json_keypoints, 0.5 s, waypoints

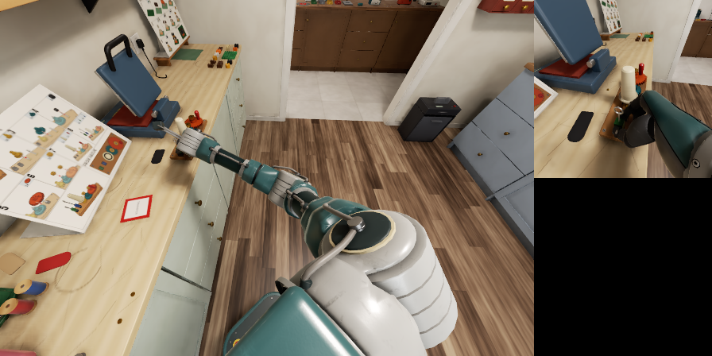R 745 -152 46, 47 42 -78, 68 -73 2, 3, tips 19 34 124, 17 59 125, 7 45 63, -10 43 56, -22 41 51. Base. Camera 110 -52 574, 45 -40 -80, -66 -75 0
{"arm": {"points": [688.7, -202.3, 139.4, 737.0, -144.1, 45.6, 752.5, -160.7, 46.0], "thumb": [19.2, 34.4, 124.3], "index": [17.2, 58.9, 125.3], "middle": [6.7, 45.2, 62.9], "ring": [-9.9, 43.1, 55.8], "little": [-21.7, 41.5, 50.7]}, "base": [0.0, 0.0, 0.000]}

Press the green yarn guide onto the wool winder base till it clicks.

{"arm": {"points": [687.8, -202.0, 127.6, 736.8, -144.8, 33.6, 750.5, -159.4, 34.0], "thumb": [23.7, 69.4, 107.3], "index": [22.8, 26.4, 108.1], "middle": [6.8, 44.4, 63.0], "ring": [-10.2, 42.6, 56.0], "little": [-21.3, 41.5, 50.7]}, "base": [0.2, -0.3, 0.001]}
